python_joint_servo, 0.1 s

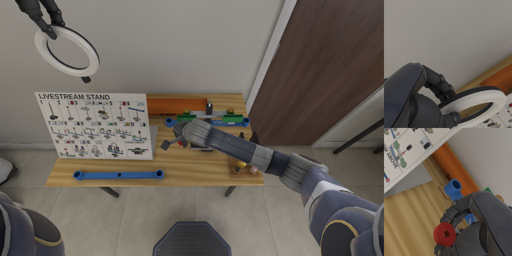R joints 20 43 -85 88 19 -64 44, 476 43 172, -1 0 -100, 89 45 -1, 30, tips 15 23 124, 24 68 125, 6 68 125, -10 43 56, -22 42 51. L joints 55 98 -52 71 74 -92 14, 577 363 577, 0 0 -100, -100 -1 0, 16, tips 15 -30 125, 24 -61 126, 6 -61 125, -10 -43 56, -22 -42 51. Torso joints 713. Base. Head 0 55. Camera 106 2 803, 57 0 -82, 0 -100 0
right.servo_j([0.348, 0.753, -1.477, 1.539, 0.324, -1.121, 0.760])
right.gripper.move(0.030)
right.move_thumb(0.015, 0.023, 0.124)
right.move_index(0.024, 0.068, 0.125)
right.move_middle(0.006, 0.068, 0.125)
right.move_ring(-0.010, 0.043, 0.056)
right.move_little(-0.022, 0.042, 0.051)
left.servo_j([0.956, 1.702, -0.916, 1.241, 1.294, -1.606, 0.239])
left.gripper.move(0.016)
left.move_thumb(0.015, -0.030, 0.125)
left.move_index(0.024, -0.061, 0.126)
left.move_middle(0.006, -0.061, 0.125)
left.move_ring(-0.010, -0.043, 0.056)
left.move_little(-0.022, -0.042, 0.051)
torso.move(0.713)
base.move(0.000, 0.000, 0.000)
head.move(-0.001, 0.963)

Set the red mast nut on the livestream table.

right.servo_j([0.193, 0.707, -1.427, 1.332, 0.190, -1.048, 0.933])
right.gripper.move(0.015)
right.move_thumb(0.016, 0.037, 0.121)
right.move_index(0.023, 0.061, 0.123)
right.move_middle(0.006, 0.062, 0.123)
right.move_ring(-0.011, 0.043, 0.056)
left.servo_j([0.956, 1.704, -0.914, 1.240, 1.296, -1.607, 0.239])
left.gripper.move(0.001)
left.move_thumb(0.020, -0.060, 0.113)
left.move_index(0.021, -0.043, 0.118)
left.move_middle(0.006, -0.051, 0.120)
left.move_little(-0.021, -0.042, 0.051)
